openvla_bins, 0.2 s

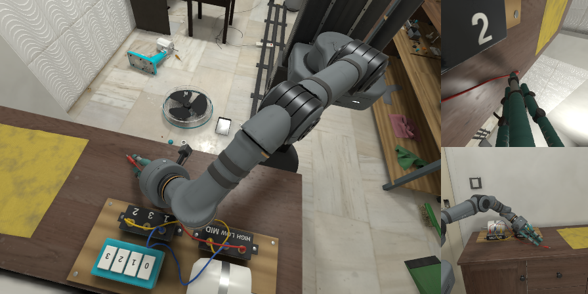R -233 48 595, -63 -19 75, -77 12 -62, 29. Camera 594, 9 -51 -85

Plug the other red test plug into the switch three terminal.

127 129 131 128 128 128 57
